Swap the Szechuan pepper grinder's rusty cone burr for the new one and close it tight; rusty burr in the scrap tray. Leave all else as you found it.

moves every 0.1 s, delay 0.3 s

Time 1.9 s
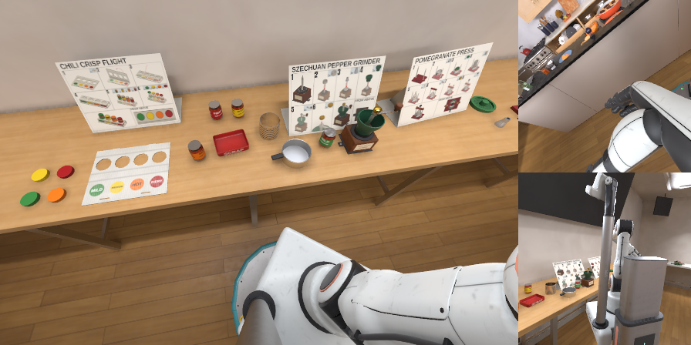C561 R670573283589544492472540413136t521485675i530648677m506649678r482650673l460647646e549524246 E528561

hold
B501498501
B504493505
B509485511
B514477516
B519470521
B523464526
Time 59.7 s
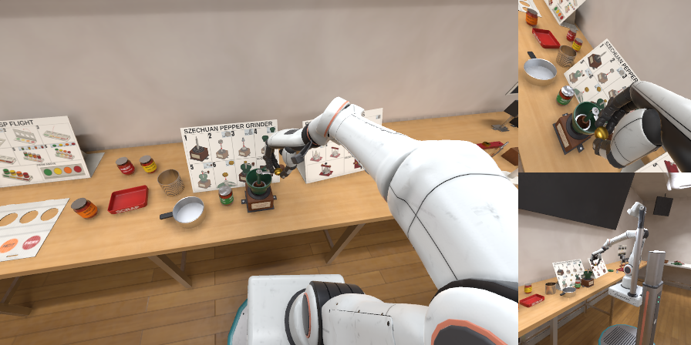C548 R520622363499600502435498576018t522547676i534587677m509585676r485561579l469559572e534530242 E499548

R529540492499505499500
R524541492499504499500
R518532494499503499500
R512521496500503499500
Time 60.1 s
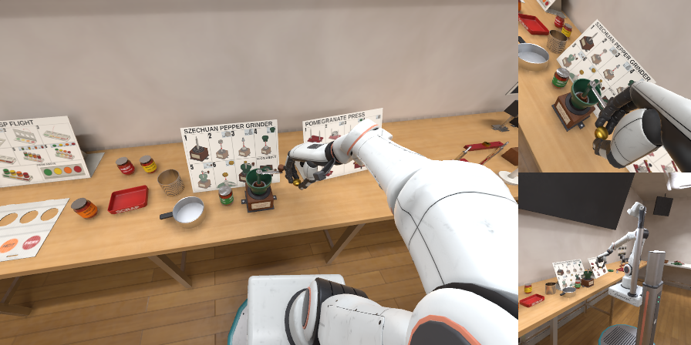C548 R535635359498600501443499582018t522547676i534587677m509585676r485561579l469559572e531529245 E499548

R506511498
hold
hold
R500499500500500499500
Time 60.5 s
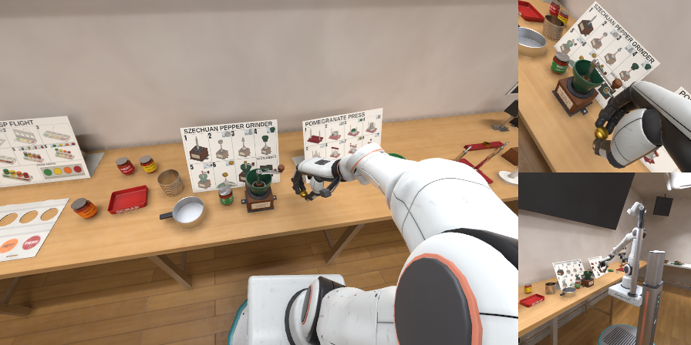C548 R541645357499600500446499584018t522547676i534587677m509585676r485561579l469559572e532529249 E499548

hold
hold
hold
hold
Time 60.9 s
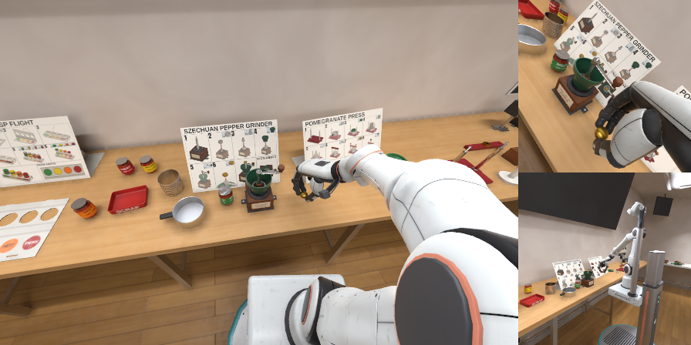C548 R541645357500600500446500584018t522547676i534587677m509585676r485561579l469559572e532529249 E499548

Ri498492497m500495498
R500500500
hold
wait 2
R500501500
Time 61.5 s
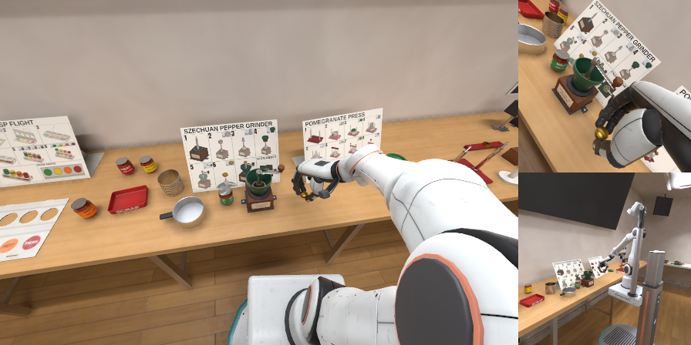C548 R541645357500600500446500584018t522547676i534587677m509585676r485561579l469559572e532529249 E499548

R500506500e500507501
R500513500e500515500
R500520500e500520500
R501524500e501521503
R501525500e501520503
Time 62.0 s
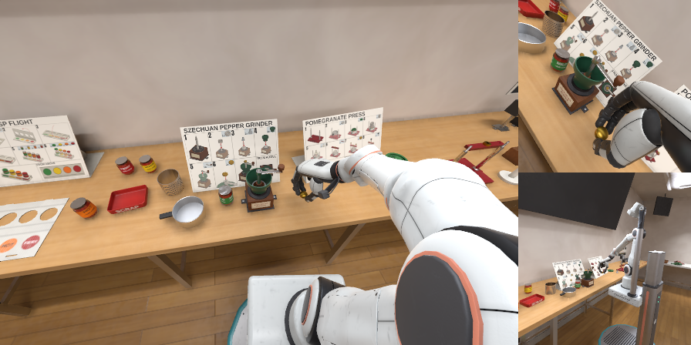C548 R541645357500600500446500584018t522547676i534587677m509585676r485561579l469559572e532528249 E499548

R500523499e500520501
R500520499e500520500
R500519500e500520500
R500518500e500520500
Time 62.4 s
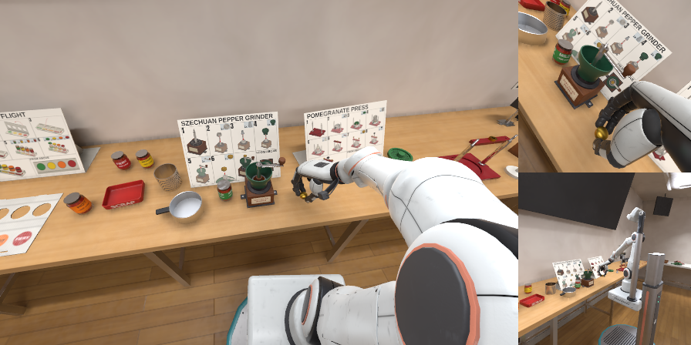C548 R541647357500600500446500584018t522547676i534587677m509585676r485561579l469559572e532528250 E499548

R500517500e500520499
R500518500e500520499
R500519500e500520500
R501518499e500520499
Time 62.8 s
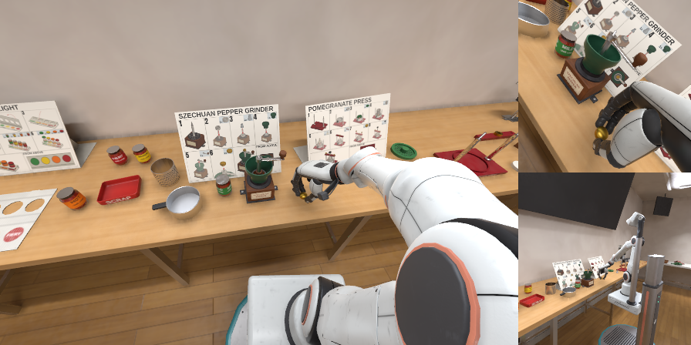C548 R541647357500600500446500584018t522547676i534587677m509585676r485561579l469559572e532528250 E499548

R501515499e499520498
R500510500e498518496
hold
hold
